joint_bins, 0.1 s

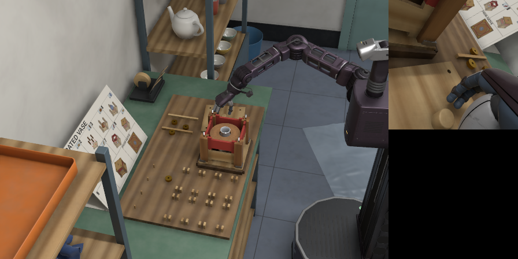R joints 103 37 -115 80 94 -39 15, 624 -130 50, 0 0 -100, 87 49 0, 42, tips 12 12 105, 20 66 105, 6 67 106, -9 34 55, -18 33 50. Torso joints 545. Base. Camera 464 1537 1468, 13 -73 -67, -99 -14 -4

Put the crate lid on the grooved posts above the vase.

128 128 128 128 128 128 128 133 128 128 128 128 128 128 128 128 128 128 128 128 128 128 128 128 128 128 128
